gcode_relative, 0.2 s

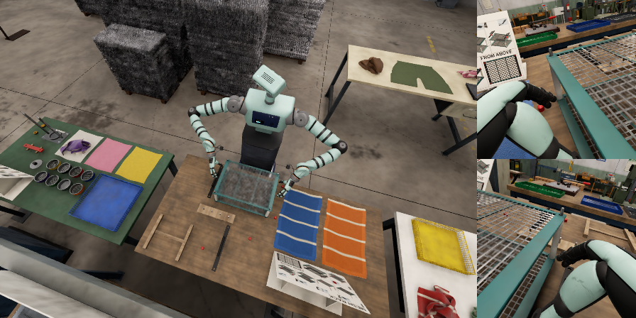R 477 -224 929, 6 54 -84, 100 -9 2, 81, tips 13 -11 103, 18 90 104, 4 90 105. L 488 206 927, 4 -56 -83, -100 -6 -1, 81, tips 13 10 103, 18 -90 104, 4 -90 105. Base. Camera 1070 60 2125, -52 -13 -85, -28 96 2

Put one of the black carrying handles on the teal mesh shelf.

T1 G91 G1 X0.3 Y-0.8 Z-0.3 A-0.2 B-0.1 C0.5 S80.6
T1 M100 (thumb) 0.8 1.5 0.2
T1 M100 (index) 0.0 -1.5 0.4
T1 M100 (middle) 0.0 -1.6 -0.6
T2 G91 G1 X0.5 Y1.2 Z0.2
T2 M100 (thumb) 0.0 -4.8 0.4
T2 M100 (index) 0.0 1.5 0.5
T2 M100 (middle) 0.0 1.7 -0.3
